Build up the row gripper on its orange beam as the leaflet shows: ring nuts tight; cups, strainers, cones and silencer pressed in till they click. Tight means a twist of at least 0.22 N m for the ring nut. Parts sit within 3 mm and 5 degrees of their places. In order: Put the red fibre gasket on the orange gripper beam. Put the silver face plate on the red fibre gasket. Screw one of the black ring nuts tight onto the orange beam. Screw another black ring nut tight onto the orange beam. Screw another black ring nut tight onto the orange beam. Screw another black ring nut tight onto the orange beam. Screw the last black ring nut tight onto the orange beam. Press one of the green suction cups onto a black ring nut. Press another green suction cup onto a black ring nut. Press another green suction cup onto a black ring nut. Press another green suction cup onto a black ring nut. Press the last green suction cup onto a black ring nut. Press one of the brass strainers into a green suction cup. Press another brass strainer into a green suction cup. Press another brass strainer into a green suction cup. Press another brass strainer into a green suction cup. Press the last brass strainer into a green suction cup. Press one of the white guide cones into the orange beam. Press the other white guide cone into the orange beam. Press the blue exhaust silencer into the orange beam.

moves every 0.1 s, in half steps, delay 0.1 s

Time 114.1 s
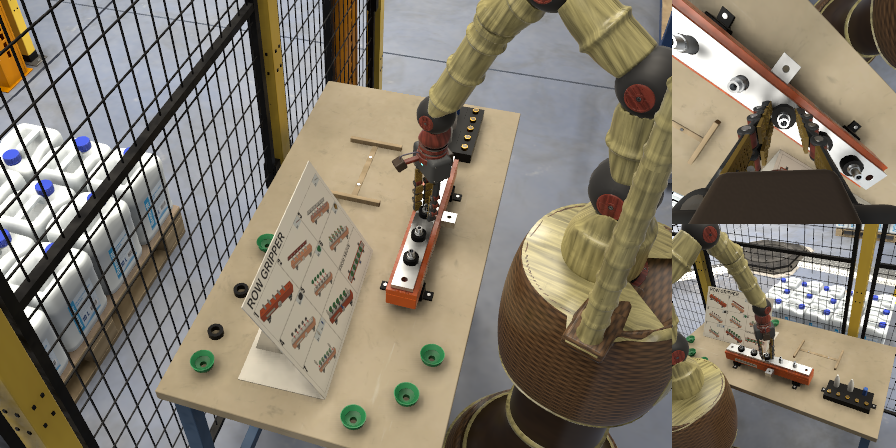C546 R547802549501600500530500405033e586640517

R500498498500594502500
R500498498500574502500
R500496498500542502500
hold
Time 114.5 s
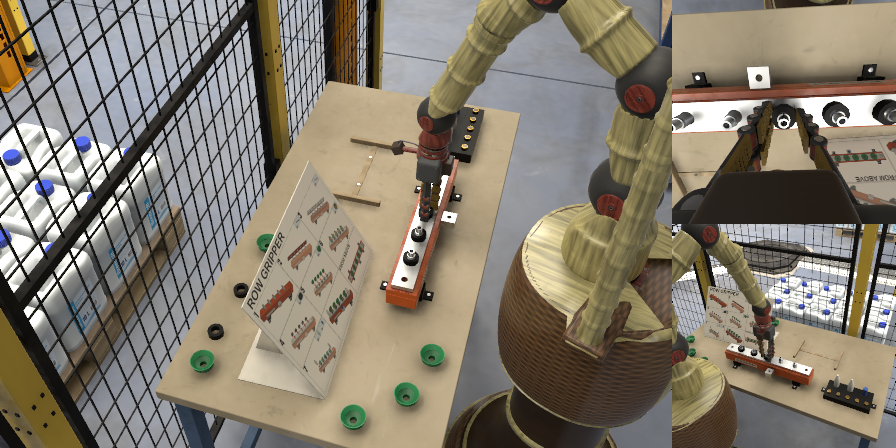C546 R547802549500600500464500407033e586640517

hold
hold
R502496500500500502511
hold
hold
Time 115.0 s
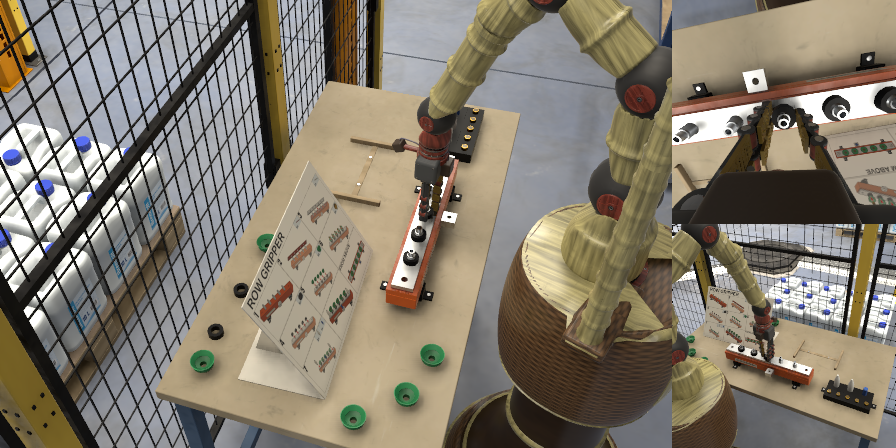C546 R547802549500600500457501410033e586640517

hold
hold
R502498498
R502498498500486500500
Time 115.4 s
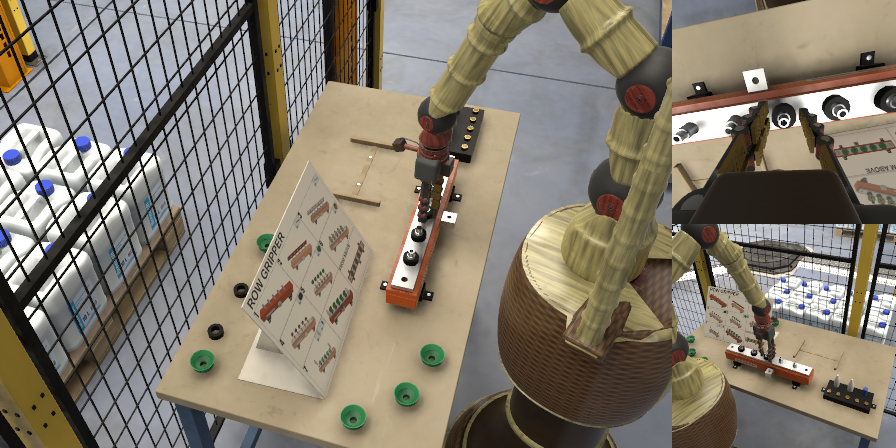C546 R547802549500600500457500410044e586640517

R502498498500460500500
R502498500500430500500
R502498500500406498500
R504496501500394498500
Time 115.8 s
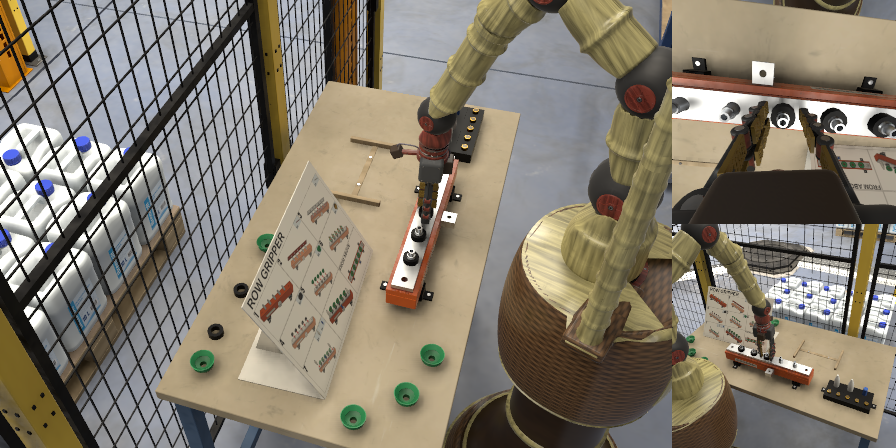C546 R547802549500600500492500400044e586640517

R502496500500390500500
R502496500500388500500
R502498500500388500500
R504498501502388500500
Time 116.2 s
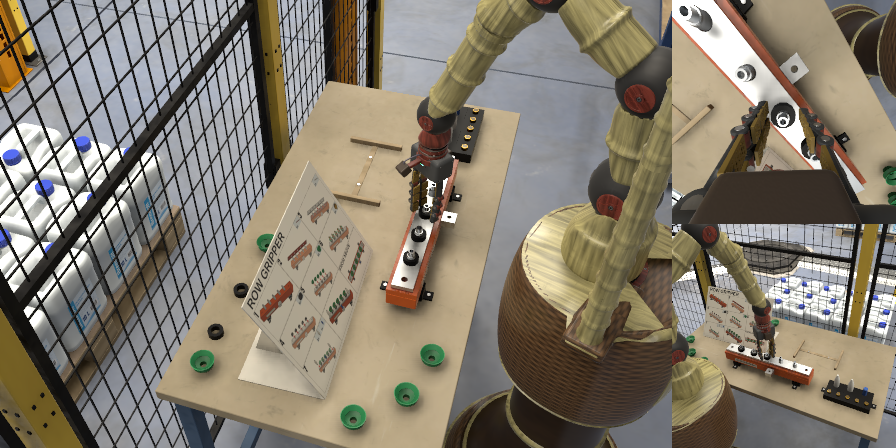C546 R547802549500600500566500425044e586640517

R504498501502390500500
R502496498500390500500
R502496500500388498500
R502498500500388498500
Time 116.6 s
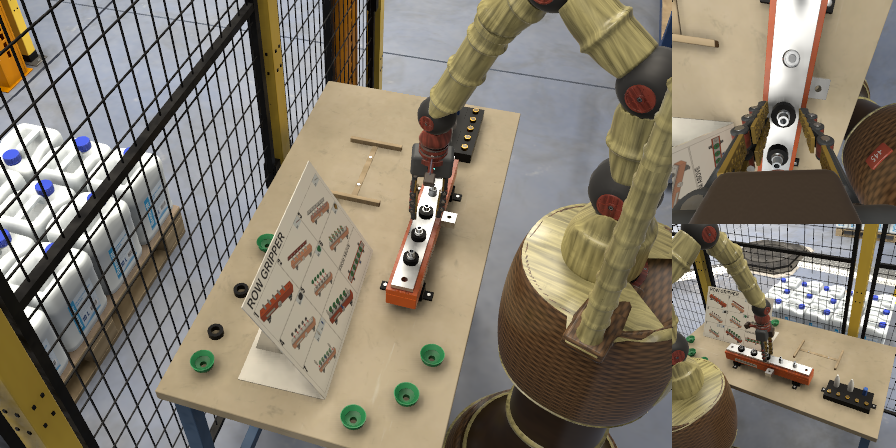C546 R547802549500600500600500496044e586640517

R502498500500388500500
R502498500500390500500
R504496501502390500500
R504496501502388500500
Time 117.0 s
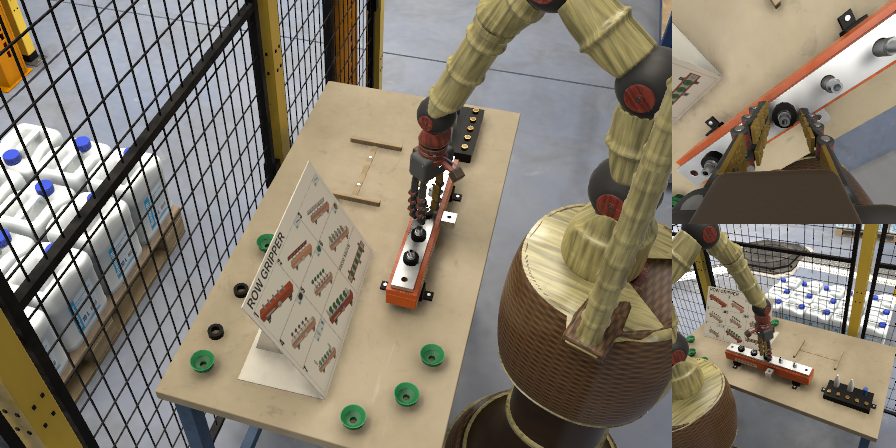C546 R547802549500600500578500562044e586640517

R502496500500388500500
R502498500500388498500
R502498500502388498500
R502498500502390500500
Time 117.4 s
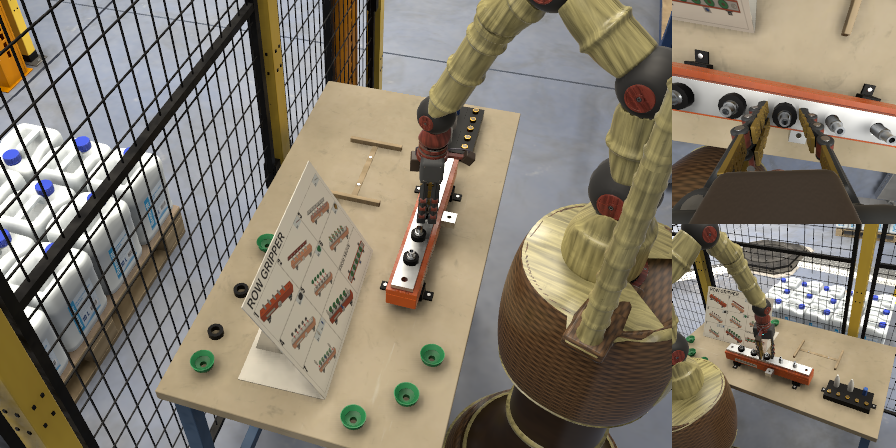C546 R547802549500600500498500600044e586640517

R504496499500390500500
R504496501500388500500
R502498500500388500500
R502498500502390500500
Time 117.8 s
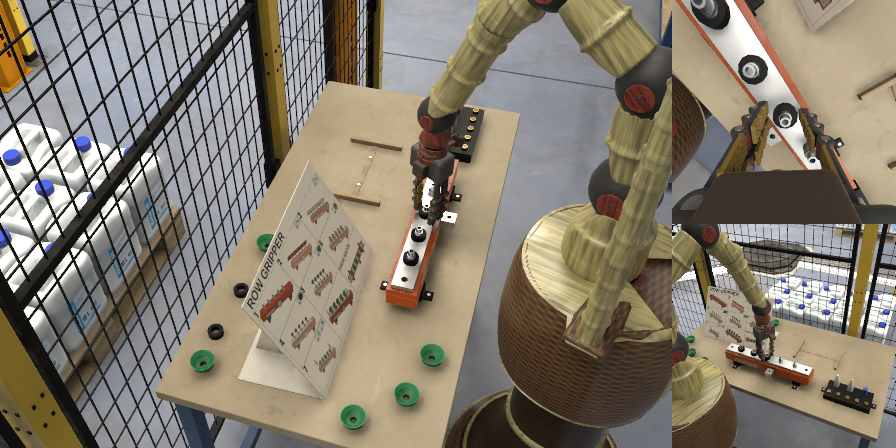C546 R547802549500600500426500568044e586640517

R502498500502390500500
R502496498502388500500
R502496498500388498500
R504496501500398498500
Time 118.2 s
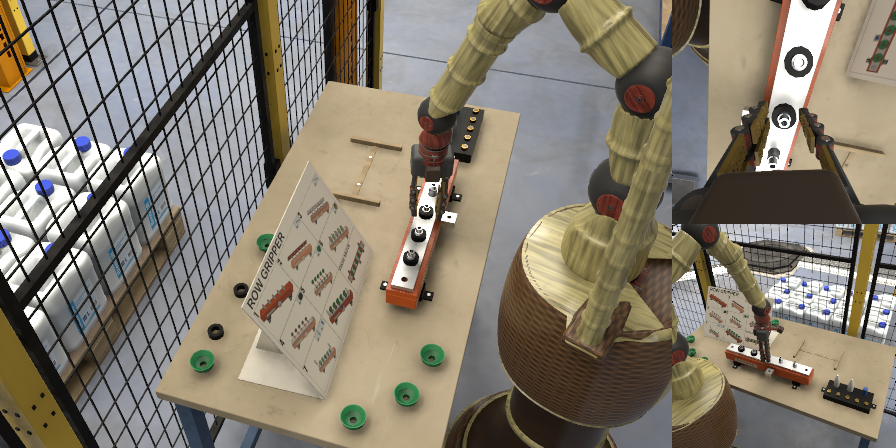C546 R547802549500600500400500493044e586640517

R502498500500416500500
R502498500500444500479
R502498500500474500500
hold
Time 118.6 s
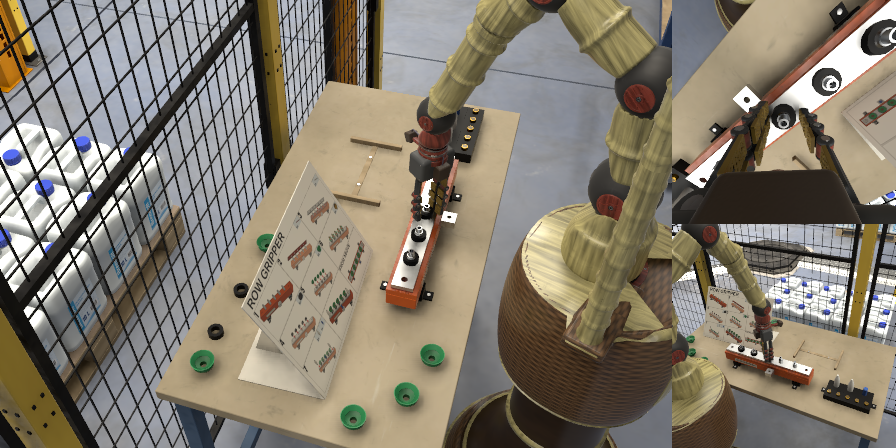C546 R547802549500600500417500444044e586640517

hold
hold
hold
hold
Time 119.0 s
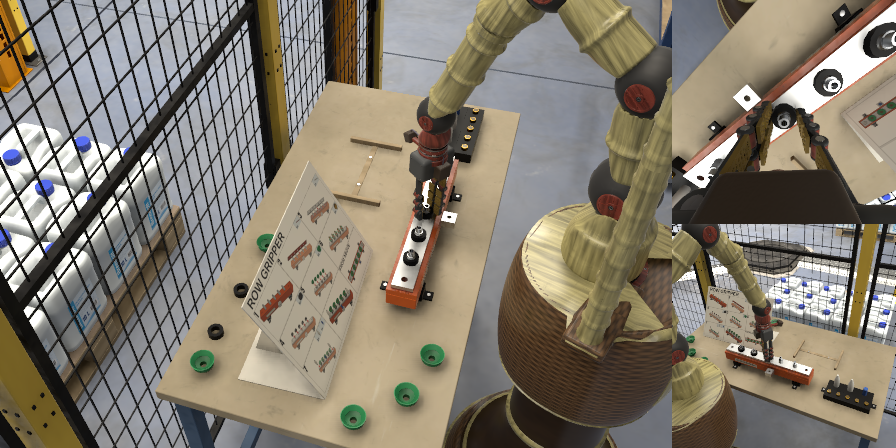C546 R547802549500600500418500443034e586640517

hold
R502496498500514500500
R502496498500540502500
R502496498500570502500
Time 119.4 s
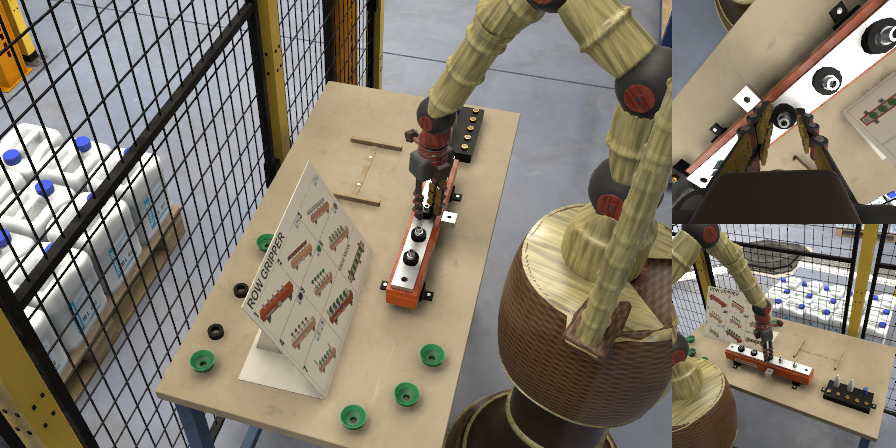C546 R547802549500600500414500449034e586640517

R502496498500594502500
R502496498498606502500
R504496499498610502500
R504496499498612502500
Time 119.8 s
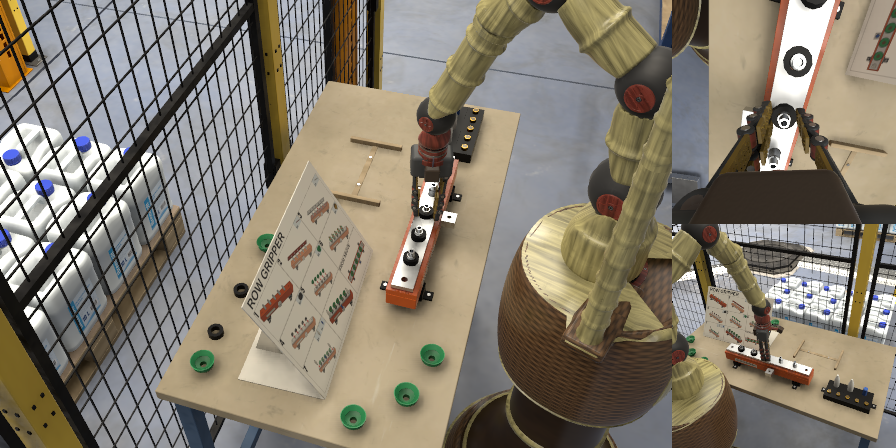C546 R547802549500600500401500515034e586640517

R504496499500612502500
R504496499500612502500
R504496499500612502500
R504496499498612502500
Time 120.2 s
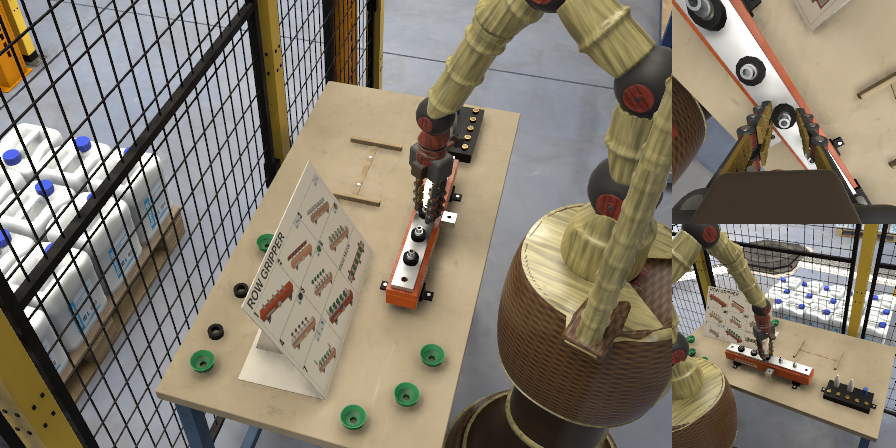C546 R547802549501600500443500582034e585640517

R504496499500612502500
R504496499500612502500
R504496499500612502500
R505496497500610502500
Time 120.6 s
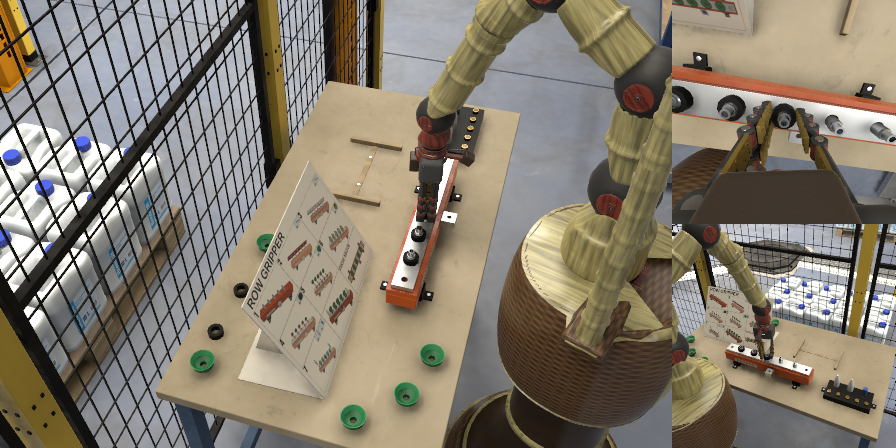C546 R547802549500600500520500598033e585640517

R505496497498610502500
R505496497498612502500
R505496497498612502500
R505496497498612502500
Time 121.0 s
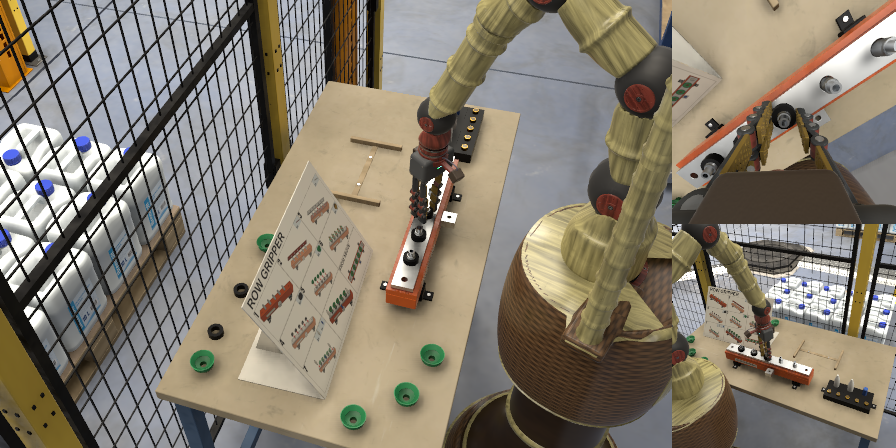C546 R547802549500600501585500553033e586640517

R505496497498612502500
R502496498498612502500
R502496498498612502500
R504496499498612502500
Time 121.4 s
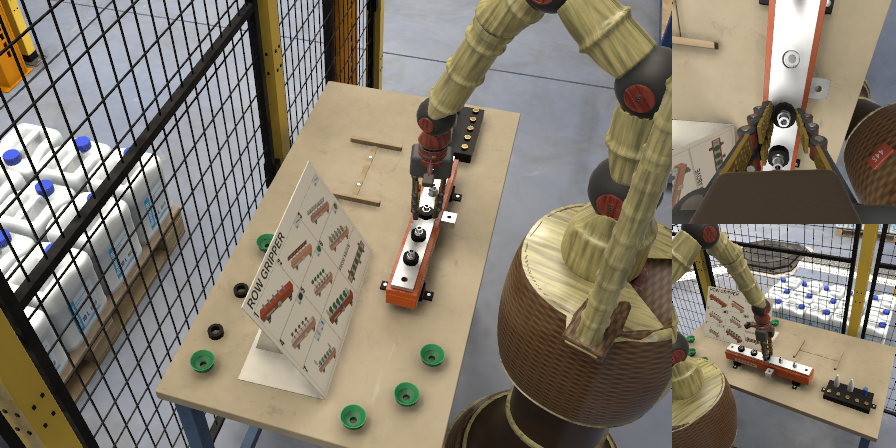C546 R547802549500600501597500475032e585640517

R504496499498612502500
R504496499497612504500
R504496499499612504500
R504496499500612502500
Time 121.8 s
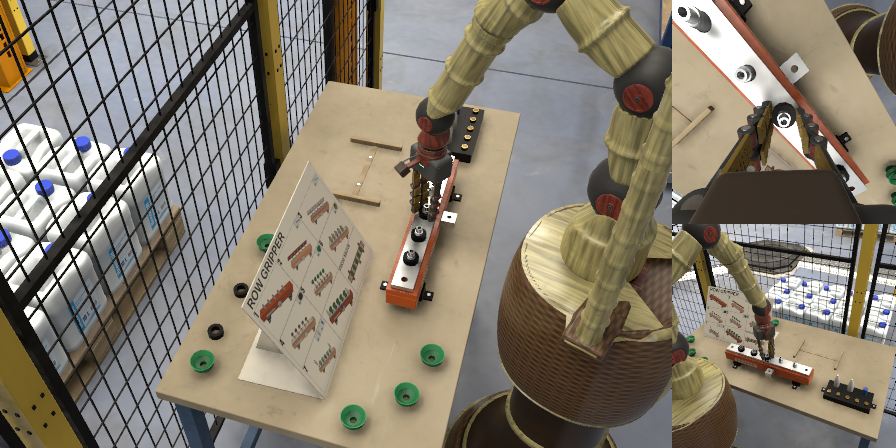C546 R547802549500600500548500412032e585640517

R504496499500612502500
R504496499500602502500
R505496497500584502500
R505496497500558500500
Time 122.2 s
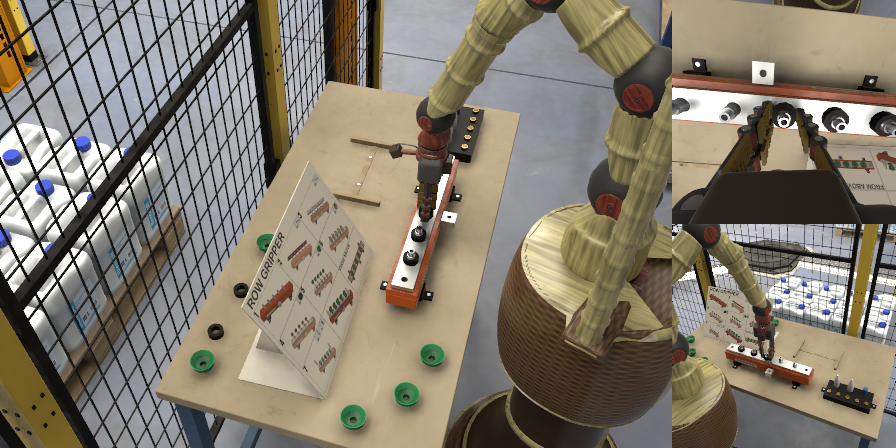C546 R547802549500600500482500402032e585640517

R505496497500528500500
hold
hold
R505496497500498500511
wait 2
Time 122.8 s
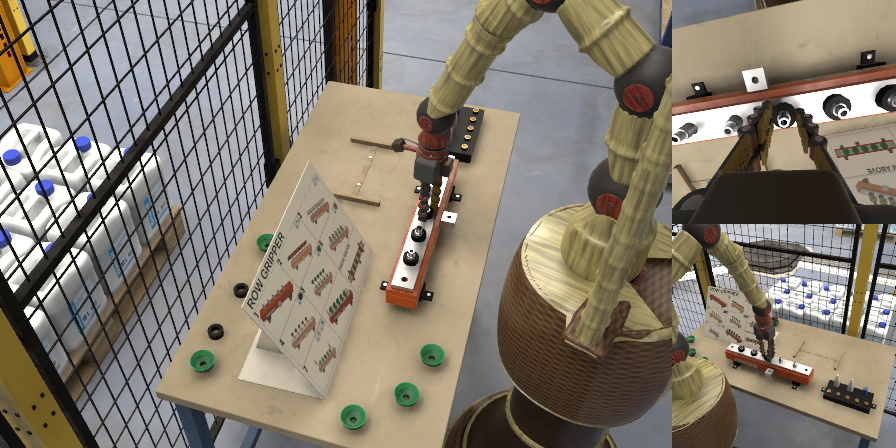C546 R547802549500600500457500410032e585640517

hold
hold
hold
R502498502500496500500
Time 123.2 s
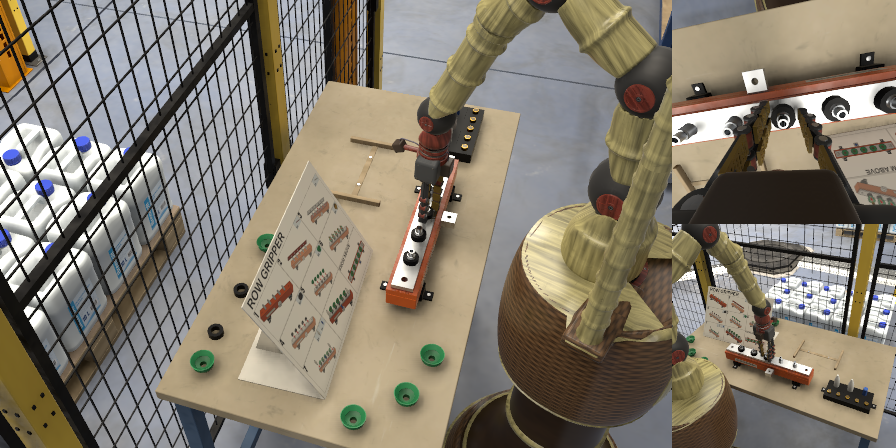C546 R547802549500600500457500410043e586640517

R502498502500472500500
R502498500500442500500
R502498500500414500500
R502498500500396500500
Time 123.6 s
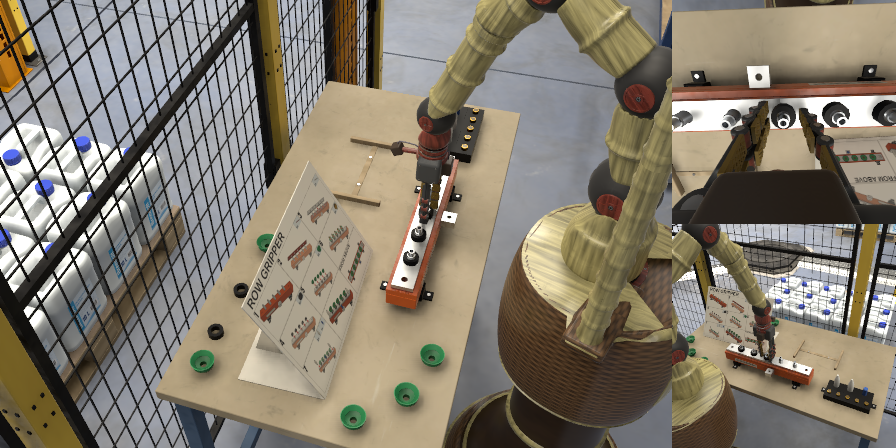C546 R547802549500600500470500405044e585640517

R502496500500386500500
R504496499502384500500
R504498501502384500500
R504498501500384500500
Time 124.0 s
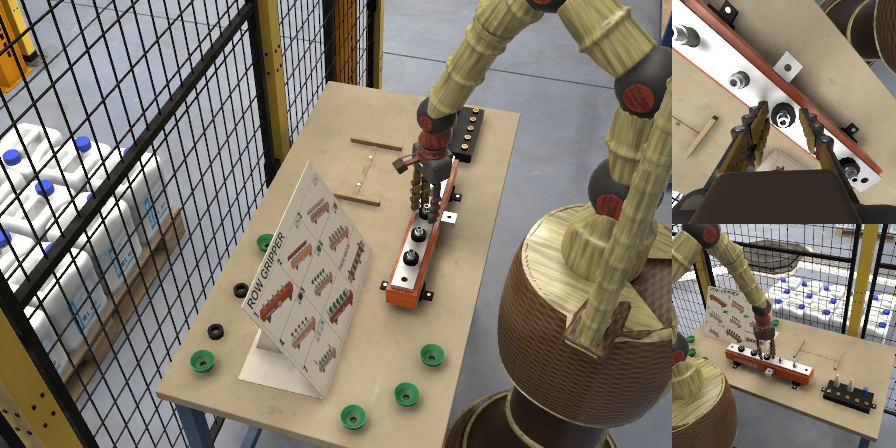C546 R547802549500600500553500415044e586640517

R502498500500384498500
R502498500500384498500
R502498498500384500500
R502496500500388500500
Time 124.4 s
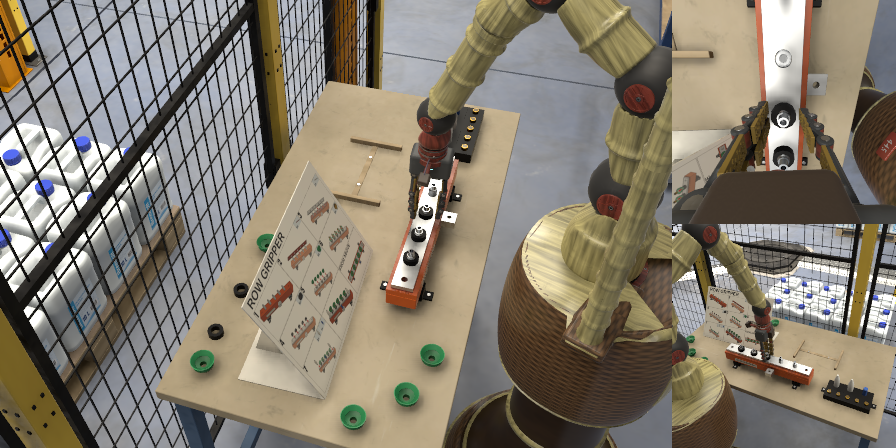C546 R547803549500600500599500484044e585640517

R504496501502404500500
R504496501502424500479
R502498500500456500500
R502498500
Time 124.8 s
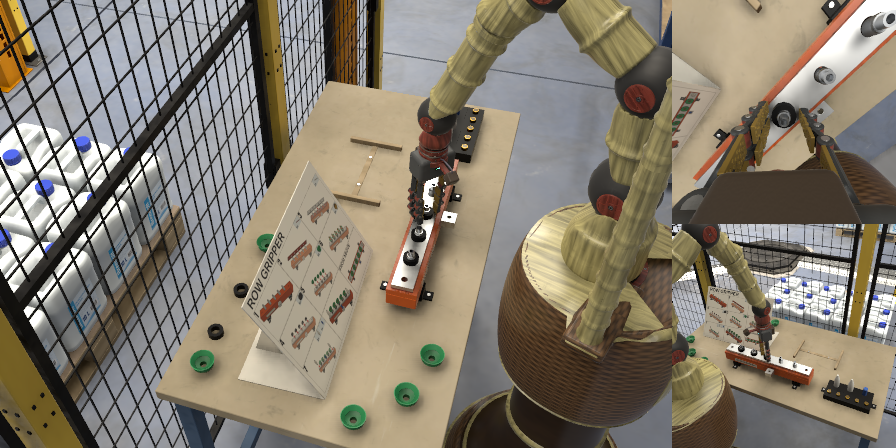C546 R547802549500600500586500551044e586640517

hold
hold
hold
hold
